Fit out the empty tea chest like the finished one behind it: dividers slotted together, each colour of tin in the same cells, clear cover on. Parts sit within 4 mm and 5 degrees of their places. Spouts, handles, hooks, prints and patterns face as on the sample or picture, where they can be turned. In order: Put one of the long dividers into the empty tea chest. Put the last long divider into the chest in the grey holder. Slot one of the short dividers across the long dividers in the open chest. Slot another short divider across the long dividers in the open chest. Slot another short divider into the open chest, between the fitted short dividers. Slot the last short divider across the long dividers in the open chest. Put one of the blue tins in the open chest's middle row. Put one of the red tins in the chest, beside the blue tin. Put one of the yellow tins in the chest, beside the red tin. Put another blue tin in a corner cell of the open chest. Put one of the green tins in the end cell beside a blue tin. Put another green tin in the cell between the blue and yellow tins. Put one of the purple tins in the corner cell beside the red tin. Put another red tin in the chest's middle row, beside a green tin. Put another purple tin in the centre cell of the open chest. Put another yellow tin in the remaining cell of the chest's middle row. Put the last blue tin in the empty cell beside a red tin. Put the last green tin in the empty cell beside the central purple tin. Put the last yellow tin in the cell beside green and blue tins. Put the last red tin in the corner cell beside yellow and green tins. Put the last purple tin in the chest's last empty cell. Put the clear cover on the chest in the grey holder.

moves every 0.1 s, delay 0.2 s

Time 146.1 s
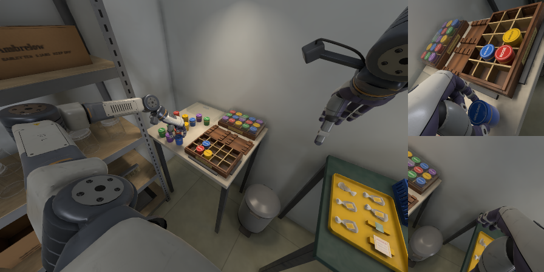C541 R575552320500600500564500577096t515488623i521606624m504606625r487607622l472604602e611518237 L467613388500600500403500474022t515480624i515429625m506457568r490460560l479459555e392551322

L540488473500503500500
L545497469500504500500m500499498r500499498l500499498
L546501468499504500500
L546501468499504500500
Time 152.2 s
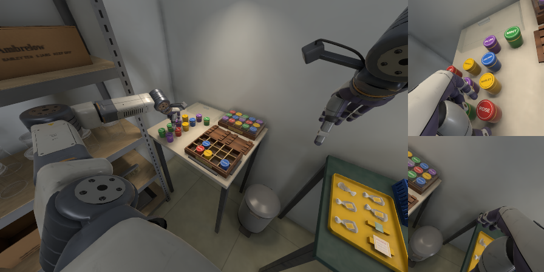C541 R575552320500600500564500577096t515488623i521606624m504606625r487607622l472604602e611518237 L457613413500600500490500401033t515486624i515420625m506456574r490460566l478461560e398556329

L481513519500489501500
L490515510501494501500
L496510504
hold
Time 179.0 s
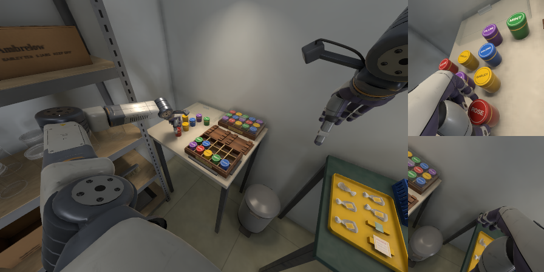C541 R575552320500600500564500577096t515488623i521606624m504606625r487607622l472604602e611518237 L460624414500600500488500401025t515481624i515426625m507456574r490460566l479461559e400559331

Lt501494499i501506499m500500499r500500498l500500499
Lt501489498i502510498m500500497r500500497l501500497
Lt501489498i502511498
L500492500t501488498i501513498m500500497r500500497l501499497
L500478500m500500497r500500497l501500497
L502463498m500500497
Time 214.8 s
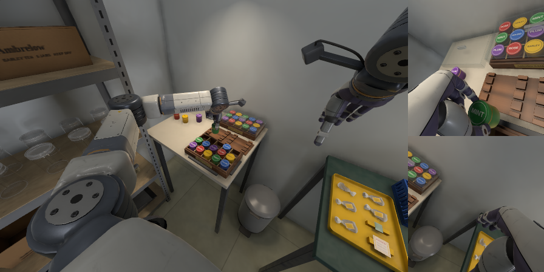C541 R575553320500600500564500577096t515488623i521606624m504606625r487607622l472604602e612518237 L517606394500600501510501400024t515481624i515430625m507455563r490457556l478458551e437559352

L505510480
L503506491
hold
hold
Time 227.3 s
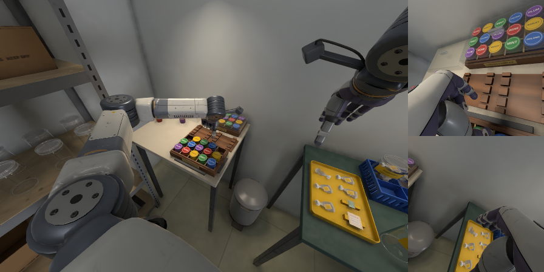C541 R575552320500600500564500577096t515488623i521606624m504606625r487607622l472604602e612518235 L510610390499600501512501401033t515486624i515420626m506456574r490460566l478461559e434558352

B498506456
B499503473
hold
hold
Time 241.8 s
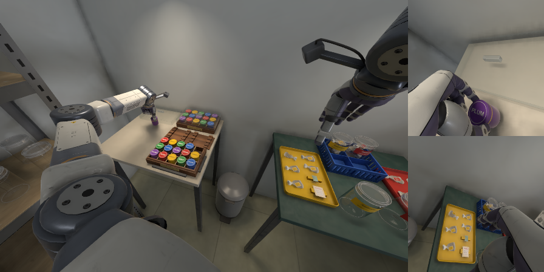C541 R575552320500600500564500577096t515488623i521606624m504606625r487607622l472604602e611518237 L420614436500600500548500413022t515480624i516429626m507456568r490460561l479460555e404558335

L540491466500501500500m500500497r500499497l500499498
L543498462
L544501461499501500500
L544502461499501500500m500499498r500499499l500499498
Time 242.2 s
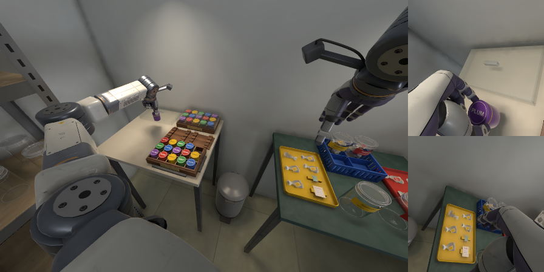C541 R575552320500600500564500577096t515488623i521606624m504606625r487607622l472604602e611518237 L431605426500600501548501412022t515480624i515429626m507456565r490459558l478459553e400556331

L545502461
L545502461499501499500
L545502461
L544502462499501500500
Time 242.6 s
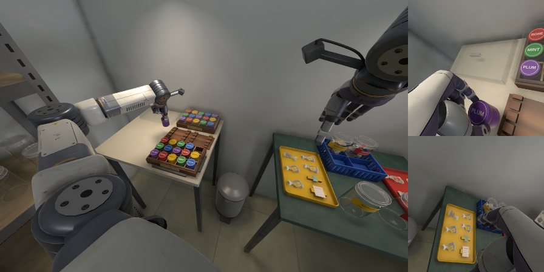C541 R575552320500600500564500577096t515488623i521606624m504606625r487607622l472604602e611518237 L449605411500600501547501412023t515480624i515429626m507455563r490458557l478458551e399556331

L544501462
Re500500500 L544501462499501500500e516502514
L544501462
L544500462500502500500
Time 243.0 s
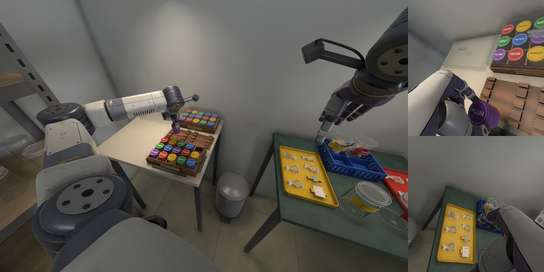C541 R575552320500600500564500577096t515488623i521606624m504606625r487607622l472604602e611518237 L466606395500600500546500411023t515480624i515429626m507455563r490458556l478458551e404558335

L544501462
L543501462
L537504468
L527508476499501500500
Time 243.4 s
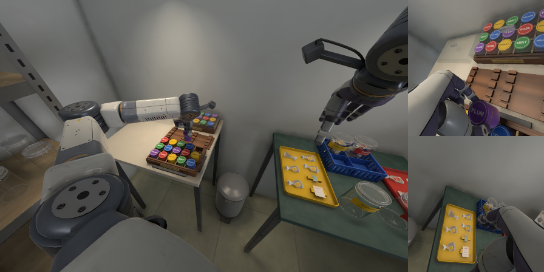C541 R575552320500600500564500577096t515488623i521606624m504606625r487607622l472604602e611518237 L483606380500600501544501410023t515480624i515429626m507455563r490458556l478458551e414560342

L515509486
L506506494
Le502497501
hold
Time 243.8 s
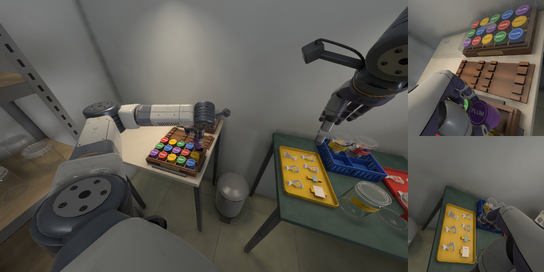C541 R575552320500600500564500577096t515488623i521606624m504606625r487607622l472604602e611518237 L493609372500600500544500410023t515480624i515429626m507455563r490458556l478458551e421562346

Lt500487497r500499499
hold
L500501500
L500509501
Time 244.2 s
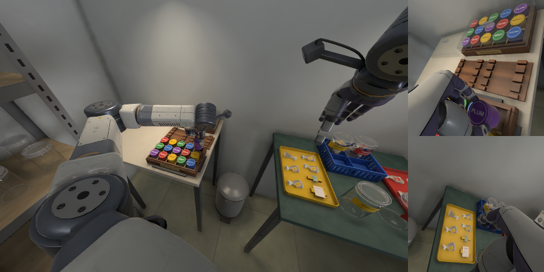C541 R575552320500600500564500577096t515488623i521606624m504606625r487607622l472604602e611518237 L493609372500600500544500410023t515480624i515429626m507455563r490457556l478458551e421561346

L499517502499500501500
L499521502
L499520501
L500521500
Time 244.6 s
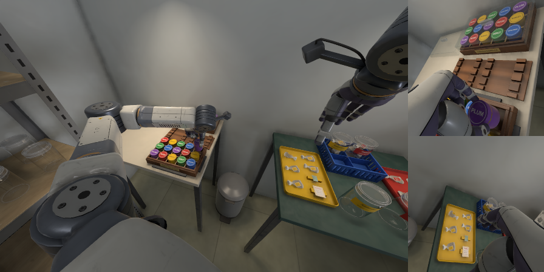C541 R575552320500600500564500577096t515488623i521606624m504606625r487607622l472604602e611518237 L492613372499600499544500410023t514480624i515429626m507455563r490457556l478458551e421563346

L500521500
L500515500
hold
L500501500
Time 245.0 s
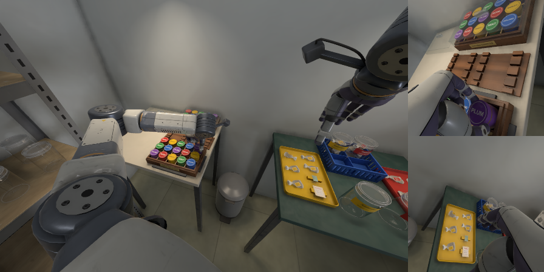C541 R575552320500600500564500577096t515488623i521606624m504606625r487607622l472604602e611518237 L493620372499600499544500410023t514480624i515429626m507455563r490457556l478458551e421565346

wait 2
Lt500493499i501507499
Lt500499500i500501500
Lt500502500i500498500
Lt500504500i500496500
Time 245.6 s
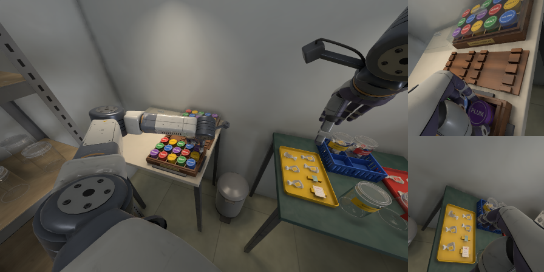C541 R575552320500600500564500577096t515488623i521606624m504606625r487607622l472604602e611518237 L492622372499600499544500410024t514481624i515429626m507455563r490457556l478458551e421565346

Lt500507500i500491500m500501503r500501502l500501501
Lm500501506r500503503l501502505
Lt501502500i500495500r500501505l500501504
Li500499500m500500506r500501503l501502504
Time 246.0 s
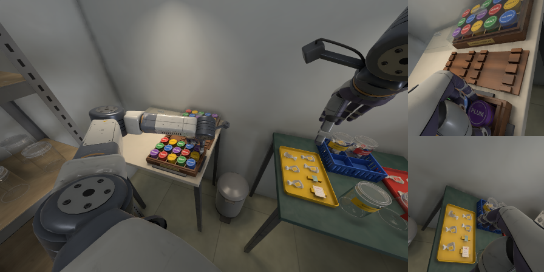C541 R575552320500600500564500577096t515488623i521606624m504606625r487607622l472604602e611518237 L492622372499600499544500410034t514487624i515421626m507456565r490458557l478459552e421565346

L500493500m499500506r499499505l501501504
L500481500r500501505l501501504
L500472500r500501505
L500470500m500500501
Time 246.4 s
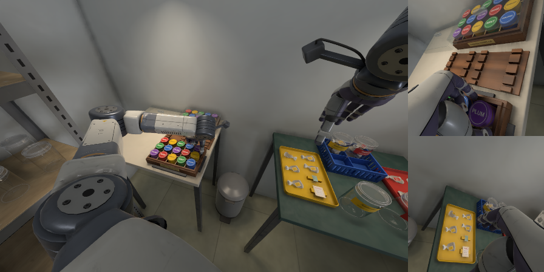C541 R575552320500600500564500577096t515488623i521606624m504606625r487607622l472604602e611518237 L492619372499600499544500410034t515487624i515420626m506457573r490459563l479461558e421565346

L500477500l500500501
L500488500
hold
hold
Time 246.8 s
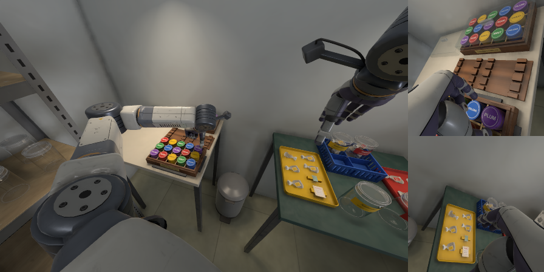C541 R575552320500600500564500577096t515488623i521606624m504606625r487607622l472604602e611518237 L492610372499600499544500410034t515487624i515420626m506457574r490460566l479461559e421562346

hold
B499503495
B496510482
B491521464
B488530449
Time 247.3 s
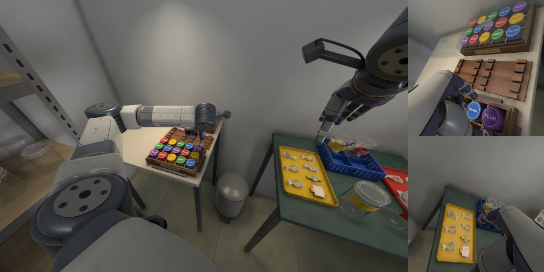C541 R575552320500600500564500577096t515488623i521606624m504606625r487607622l472604602e611518237 L492610372499600499544500410034t515487624i515420626m506457574r490460566l479461560e420562346

B485535441
B482534440
B483529446
B487522459
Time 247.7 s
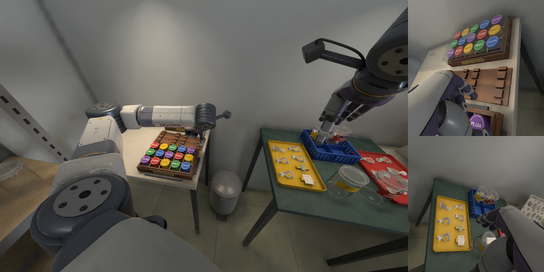C541 R575552320500600500564500577096t515488623i521606624m504606625r487607622l472604602e612518237 L492610372499600499544499410034t515487624i515420626m506457574r490460566l479461560e421562346

B493511478
hold
hold
hold
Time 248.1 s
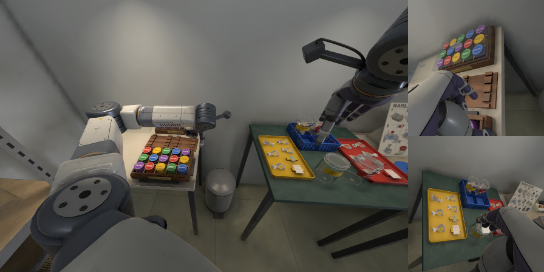C541 R575552320500600500564500577096t515488623i521606624m504606625r487607622l472604602e612518237 L493610372499600499544500410034t515487624i515420626m506457574r490460566l479461560e421562346

hold
hold
hold
hold
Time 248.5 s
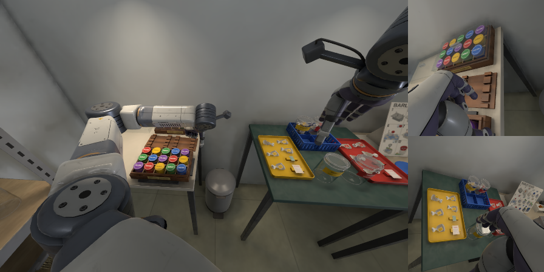C541 R575552320500600500564500577096t515488623i521606624m504606625r487607622l472604602e612518237 L492610372499600499544500410034t515487624i515420626m506457574r490460566l479461560e421562346

hold
hold
Lt500503501i501496501m500500506
Lt500511501i504487501m499497523
Lt500519500i505481499m499475543
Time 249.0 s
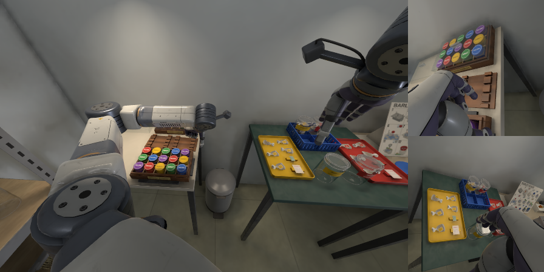C541 R575552320500600500564500577096t515488623i521606624m504606625r487607622l472604602e611518237 L492610372499600499544500410034t515487624i515420626m506457574r490460566l479461560e421562346

Lt500521498i506483498m500443543
Lt500515498i506487498m501441527
Lt500508498m501464507
Lm501485499
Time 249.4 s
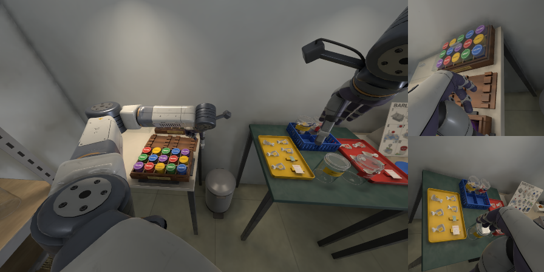C541 R575552320500600500564500577096t515488623i521606624m504606625r487607622l472604602e611518237 L492610372499600499544500410083t515507624i521399625m505420624r490460566l479461560e421562346

hold
Lm500497500
L499500501t500492501i500506501m500506500
L489500507500502500500t500483501i500515501m500513500
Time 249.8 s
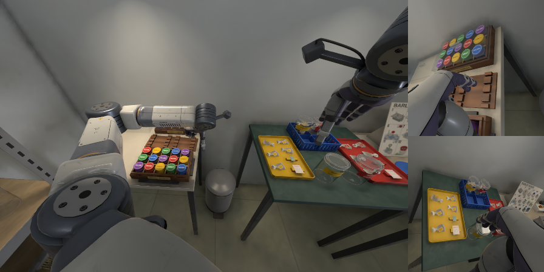C541 R575552320500600500564500577096t515488623i521606624m504606625r487607622l472604602e611518237 L492610372499600499544500410096t515512623i524394624m506394625r490460566l479461560e421562346

L476500515501503501500t500483501m500513500
L461500523501505502500t500486501i500511500m500513501
L453500528501506502500t500486500i500511500m500512500
L449500531501507502500t500486500i500512500m500512500
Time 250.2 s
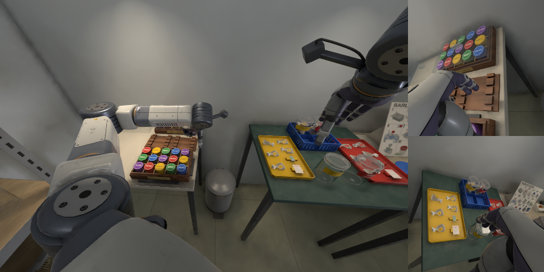C541 R575552320500600500564500577096t515488623i521606624m504606625r487607622l472604602e611518237 L486610376498600500541501409073t515496624i524409625m506407625r490460566l479461560e413561342

L449499532501507501500t500488500i500511500m500512500
L448499532502507502500t500490500i500512500m500512500
L448499532502507502500t500491500i500512500m500512500
L449500532502507502500t500491500i500511500m500512500
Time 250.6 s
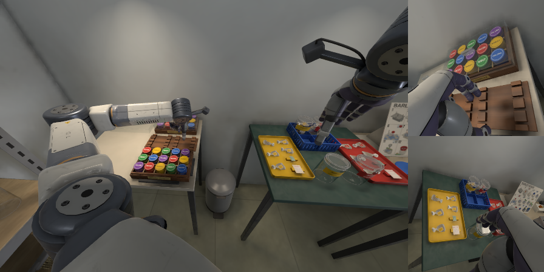C541 R575552320500600500564500577096t515488623i521606624m504606625r487607622l472604602e611518237 L467610388496600501532502405044t515481624i524422626m506422625r490460566l479461560e399556330

L448500532501507502500t500497499i499502499m500502499r500500499
L448500532501506502500t500499500i500504500m500503500r499500500
L448499532502506502500t500499500r500500499e487495483
L449500531502507502500t501494499i500505499m500505499r500500498l500500498e491497487
